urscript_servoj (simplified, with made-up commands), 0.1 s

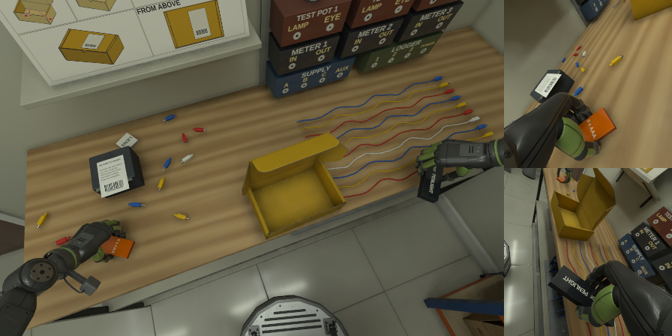R joints 47 48 -26 70 84 -85 -58, 536 -357 904, 0 -1 -100, 47 88 -1, 37, tips 15 19 124, 21 70 125, 4 71 125, -13 71 121, -27 68 109. L joints 72 82 -101 79 124 -30 -48, 446 515 815, 0 0 -100, -93 36 0, 43, tips 15 -13 124, 21 -72 126, 4 -71 125, -13 -71 122, -28 -90 109. Torso joints 418. Base. Camera 300 139 1539, 43 -2 -90, -9 -100 -1
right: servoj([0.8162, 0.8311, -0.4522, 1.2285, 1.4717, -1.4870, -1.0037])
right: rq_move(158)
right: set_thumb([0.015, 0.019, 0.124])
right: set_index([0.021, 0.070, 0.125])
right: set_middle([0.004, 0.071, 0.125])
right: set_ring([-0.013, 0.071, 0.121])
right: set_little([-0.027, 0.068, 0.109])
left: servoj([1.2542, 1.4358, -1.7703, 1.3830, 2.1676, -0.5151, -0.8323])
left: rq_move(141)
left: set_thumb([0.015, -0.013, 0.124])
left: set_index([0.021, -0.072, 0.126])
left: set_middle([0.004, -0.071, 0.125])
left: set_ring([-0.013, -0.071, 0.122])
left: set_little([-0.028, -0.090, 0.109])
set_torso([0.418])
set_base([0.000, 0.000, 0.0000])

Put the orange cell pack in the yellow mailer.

right: servoj([0.8169, 0.8310, -0.4525, 1.2292, 1.4713, -1.4873, -1.0028])
right: rq_move(197)
right: set_thumb([0.016, 0.037, 0.120])
right: set_index([0.020, 0.058, 0.123])
right: set_middle([0.004, 0.067, 0.124])
right: set_ring([-0.012, 0.069, 0.121])
left: servoj([1.2540, 1.4364, -1.7742, 1.3832, 2.1587, -0.5201, -0.8266])
left: rq_move(182)
left: set_thumb([0.016, -0.032, 0.122])
left: set_index([0.020, -0.059, 0.123])
left: set_middle([0.004, -0.068, 0.125])
left: set_ring([-0.013, -0.068, 0.121])
set_base([0.000, 0.000, -0.0002])
